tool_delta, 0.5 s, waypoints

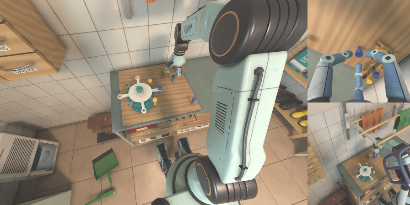R 138 501 516, 0 100 1, -26 -1 96, 35, tips 0 -26 146, 22 13 146, -22 13 146. Base. Camera 596, 0 87 50, 100 0 0

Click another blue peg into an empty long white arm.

R502500522500500499501t500500500i500500500m500500500
